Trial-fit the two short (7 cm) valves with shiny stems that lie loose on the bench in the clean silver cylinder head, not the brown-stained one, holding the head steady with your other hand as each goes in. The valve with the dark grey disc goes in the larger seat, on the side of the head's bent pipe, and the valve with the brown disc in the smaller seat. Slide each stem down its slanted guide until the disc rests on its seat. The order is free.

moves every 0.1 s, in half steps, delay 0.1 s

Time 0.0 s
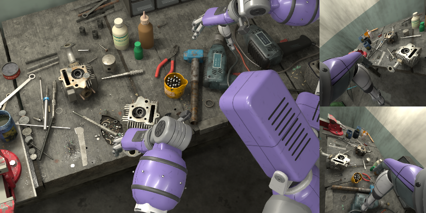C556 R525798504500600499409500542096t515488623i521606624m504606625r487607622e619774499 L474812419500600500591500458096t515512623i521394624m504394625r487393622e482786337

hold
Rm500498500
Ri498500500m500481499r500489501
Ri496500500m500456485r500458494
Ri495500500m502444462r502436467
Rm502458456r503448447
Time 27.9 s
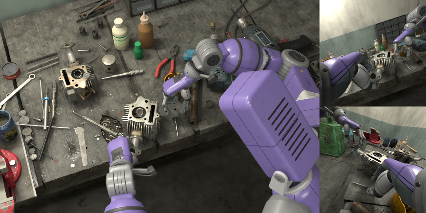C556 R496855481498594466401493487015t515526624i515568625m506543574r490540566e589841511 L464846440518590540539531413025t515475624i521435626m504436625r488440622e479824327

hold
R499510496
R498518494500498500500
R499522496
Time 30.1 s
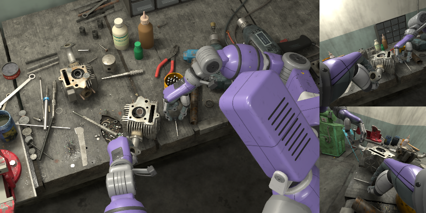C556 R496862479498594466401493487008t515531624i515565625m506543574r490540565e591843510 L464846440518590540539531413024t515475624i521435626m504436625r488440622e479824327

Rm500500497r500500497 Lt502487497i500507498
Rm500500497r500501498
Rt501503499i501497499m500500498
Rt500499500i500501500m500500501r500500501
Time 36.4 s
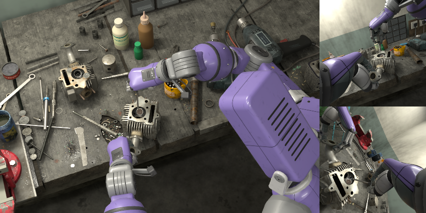C556 R468828483474588539405483475008t515530624i516563626m506544569r490539561e558827505 L464846440518590540539531413024t515475624i521435626m504436625r488440622e479824327

R501508494497500500500
R500514490496500501500
R500518487
R500518487498500501500
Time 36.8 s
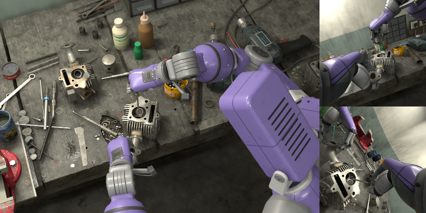C556 R468829482474589537405482475008t515530624i516563626m506544569r490539561e558828505 L464846440518590540539531413024t515475624i521435626m504436625r488440622e479824327

R499518486
R499518486
R502520486
R502516489
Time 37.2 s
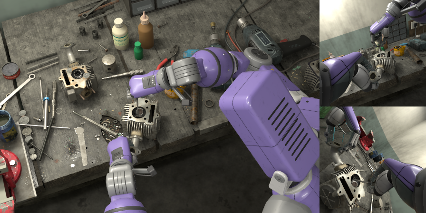C556 R467833479473589537405482476008t515530624i516563626m506544569r490539561e558830505 L464846440518590540539531413024t515475624i521435626m504436625r488440622e479824327

R501512492
R500508493
hold
hold
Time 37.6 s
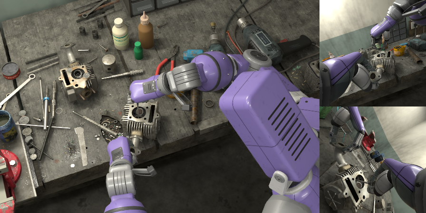C556 R468836477473589537405481476008t515530624i516563626m506544569r490539561e558832504 L464846440518590540539531413024t515475624i521435626m504436625r488440622e479824327

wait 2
R500502500
R501504502 Lt503488498i499508498m501502499
R500504503
hold
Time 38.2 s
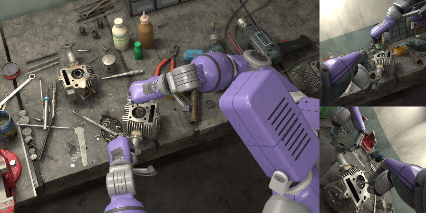C556 R468837477473589537405482476008t515530624i516563626m506544569r490539561e558832504 L464846440518590540539531413024t515475624i521435626m504436625r488440622e479824327

hold
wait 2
R500502500
hold
hold
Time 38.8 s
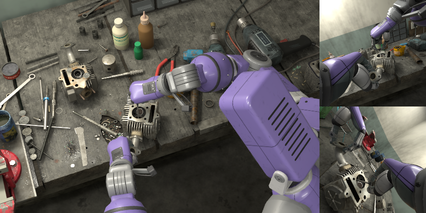C556 R467837478473589537405482476008t515530624i516563626m506544569r490539561e558832504 L464846440518590540539531413024t515475624i520435626m504436625r488440622e479824327

hold
R504498492510502503500
R505496484519504506500
R506496478525504507500
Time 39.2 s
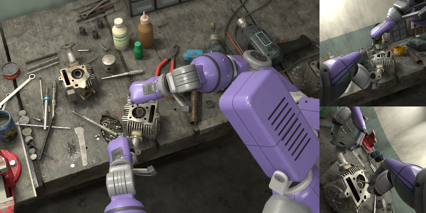C556 R468837477473588539405482476008t515530624i516563626m506544569r490539561e558832504 L464846440518590540539530413024t515475624i520435626m505436625r488440622e479824327

R506498481524504505500
R504502485518504504500
R502506489512502503500
R501508492
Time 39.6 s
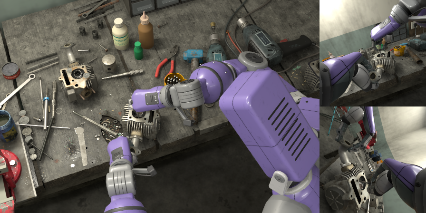C556 R469836474471579553405482475008t515530624i516563626m506544569r490539561e555832503 L464846440518590540539531413024t515475624i520435626m505436625r488440622e479824327

R501510494
R499510496
R499510496
R500508497
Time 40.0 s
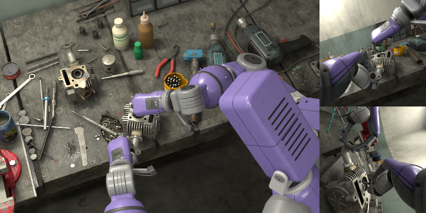C556 R469838473470578555405482475008t515530624i516563626m506544569r490539561e554833502 L464846440518590540539531413024t515475624i520435626m505436625r488440622e479824327

hold
R500500500
hold
Rt500504499i500496499r500499500
Rt500501500i500499500
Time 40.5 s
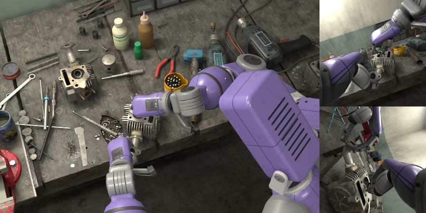C556 R468839472470578555405482475008t515530624i516563626m506544569r490539561e554834502 L464846440518590540539531413024t515475624i520435626m505436625r488440622e479824327

Rt500499500i500501500r500501500
Rt500499500i500501500r500501500
Rt500498500i500502500
Rt500497500i500503500 Lm500501500
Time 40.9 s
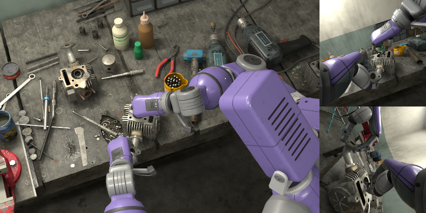C556 R468839472470578555405482475010t515529625i515565626m506544569r490539561e554834502 L464846440518590540539531413024t515475624i520435626m505436625r488440622e479824327

Rt500497500i500504500
Ri500502500m500500502r500500502
Rm500499503r500500503
Rm500499503r500501504
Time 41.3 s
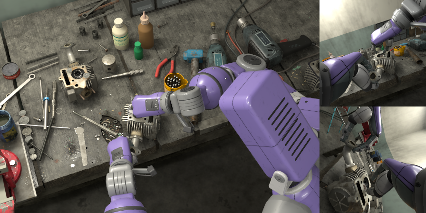C556 R468839472470578555405482475015t515526625i516568626m506543570r490539562e554834502 L464846440518590540539531413024t515475624i520435626m504436626r488440622e479824327

Rm500500502
Rm500500502
hold
Rm500501502
hold
R500498500t500498500i499501500 Lt503491498i500506498
R500484500t500493500i499507500 Lt501497500i500502500m500501500
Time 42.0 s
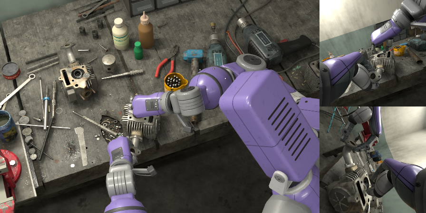C556 R468839472470578555405482475015t515526625i516568626m507543574r490540566e554834502 L464846440518590540539531413024t515475624i520435626m504436626r488440622e479824327

R502470499t500487500i500513500 Lt500501500i500499500m500499500r500499500
R504458495496500498500t500485500i500515500 Lt500501500i500499500m500498500r500498500
R506452488493500498500e486470498 Lt500501500i500498500m500497500r500497500
R508450484492500496500e481464494 Lt500502500i500498500m500497500r500497500
